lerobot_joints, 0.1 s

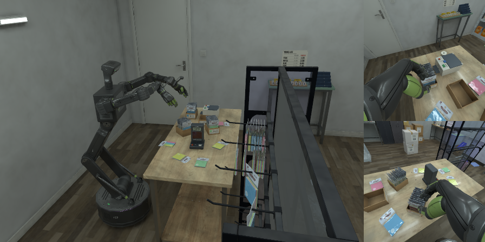R joints 107 -5 -97 81 65 -95 148, 542 102 257, 38 31 -87, 59 -80 -3, 19, tips 15 30 124, 24 64 126, 7 64 126, -10 40 66, -22 39 59. L joints 104 49 -98 91 55 -91 134, 616 346 254, 49 -11 -86, -14 -99 5, 19, tips 15 -30 124, 24 -64 125, 7 -64 125, -10 -40 66, -22 -39 60. Torso joints 450. Base. Camera 867 -2111 1091, -11 91 -40, 99 10 -4
{"right_j1.pos": 106.8, "right_j2.pos": -4.9, "right_j3.pos": -97.3, "right_j4.pos": 80.7, "right_j5.pos": 64.8, "right_j6.pos": -95.3, "right_j7.pos": 147.7, "right_grip.pos": 20, "right_thumb_x.pos": 15.4, "right_thumb_y.pos": 30.1, "right_thumb_z.pos": 124.2, "right_index_x.pos": 23.5, "right_index_y.pos": 64.2, "right_index_z.pos": 125.5, "right_middle_x.pos": 6.7, "right_middle_y.pos": 63.9, "right_middle_z.pos": 125.7, "right_ring_x.pos": -10.1, "right_ring_y.pos": 40.0, "right_ring_z.pos": 66.0, "right_little_x.pos": -21.6, "right_little_y.pos": 39.1, "right_little_z.pos": 59.1, "left_j1.pos": 103.8, "left_j2.pos": 48.7, "left_j3.pos": -98.2, "left_j4.pos": 91.3, "left_j5.pos": 54.9, "left_j6.pos": -90.7, "left_j7.pos": 134.2, "left_grip.pos": 20, "left_thumb_x.pos": 14.7, "left_thumb_y.pos": -29.8, "left_thumb_z.pos": 123.9, "left_index_x.pos": 24.0, "left_index_y.pos": -63.5, "left_index_z.pos": 125.1, "left_middle_x.pos": 6.6, "left_middle_y.pos": -63.9, "left_middle_z.pos": 125.1, "left_ring_x.pos": -10.0, "left_ring_y.pos": -39.9, "left_ring_z.pos": 65.9, "left_little_x.pos": -21.7, "left_little_y.pos": -38.8, "left_little_z.pos": 59.9, "t1.pos": 449.8, "forward.pos": 0.0, "left.pos": 0.0, "turn_left.pos": 0.0}

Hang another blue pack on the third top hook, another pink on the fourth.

{"right_j1.pos": 96.8, "right_j2.pos": -7.1, "right_j3.pos": -95.3, "right_j4.pos": 80.1, "right_j5.pos": 52.0, "right_j6.pos": -98.4, "right_j7.pos": 150.8, "right_grip.pos": 20, "right_thumb_x.pos": 15.4, "right_thumb_y.pos": 30.2, "right_thumb_z.pos": 124.2, "right_index_x.pos": 23.9, "right_index_y.pos": 64.3, "right_index_z.pos": 125.4, "right_middle_x.pos": 6.7, "right_middle_y.pos": 63.9, "right_middle_z.pos": 125.7, "right_ring_x.pos": -10.1, "right_ring_y.pos": 40.0, "right_ring_z.pos": 65.8, "right_little_x.pos": -21.2, "right_little_y.pos": 38.9, "right_little_z.pos": 58.7, "left_j1.pos": 99.3, "left_j2.pos": 49.0, "left_j3.pos": -101.3, "left_j4.pos": 90.3, "left_j5.pos": 48.8, "left_j6.pos": -88.0, "left_j7.pos": 139.5, "left_grip.pos": 20, "left_thumb_x.pos": 15.1, "left_thumb_y.pos": -29.3, "left_thumb_z.pos": 123.9, "left_index_x.pos": 24.0, "left_index_y.pos": -63.5, "left_index_z.pos": 125.0, "left_middle_x.pos": 6.6, "left_middle_y.pos": -64.0, "left_middle_z.pos": 125.1, "left_ring_x.pos": -10.0, "left_ring_y.pos": -39.8, "left_ring_z.pos": 65.7, "left_little_x.pos": -21.4, "left_little_y.pos": -38.8, "left_little_z.pos": 59.4, "t1.pos": 451.6, "forward.pos": 0.0, "left.pos": 0.0, "turn_left.pos": 0.0}
